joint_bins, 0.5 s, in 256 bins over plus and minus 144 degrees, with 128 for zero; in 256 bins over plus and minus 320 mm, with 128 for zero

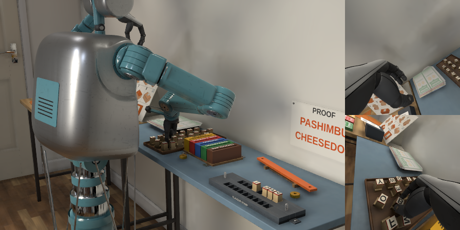R joints 68 33 -97 123 23 -62 74, 381 -9 38, -9 14 -99, 85 52 0, 4, tips 15 33 124, 16 61 125, 6 44 74. L joints 108 58 -49 127 87 -112 63, 412 250 429, 0 0 -100, -100 0 0, 39, tips 15 -19 124, 24 -74 125, 6 -74 125. Torso joints 256. Base. Camera -729 -1403 589, 61 75 -24, 77 -64 -3

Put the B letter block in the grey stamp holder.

134 130 129 133 135 126 127 0 128 130 127 128 127 127 128 128 127 128 128 128 128 128 128 128 105 128 128 128 128 128 128 128 128 128 128 128 128 128
